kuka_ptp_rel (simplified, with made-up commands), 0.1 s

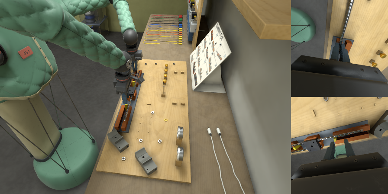R joints 131 24 -144 119 -66 46 67, 657 -113 120, 0 0 -100, 1 -100 0, 30. L joints 97 57 -109 126 82 -75 -20, 628 237 66, 6 -1 -100, 100 1 6, 7. Torso joints 677. Base. Camera 866 -743 720, -13 73 -67, 99 15 -3

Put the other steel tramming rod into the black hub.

R: PTP_REL {A1 0.08, A2 0.03, A3 0.05, A4 0.01, A5 0.09, A6 0.09, A7 -0.05}
L: PTP_REL {A1 -0.40, A2 -1.18, A3 -0.31, A4 2.19, A5 -6.96, A6 0.20, A7 5.06}
L: GRIP(0.2)
SET_torso({t1 -1.1})
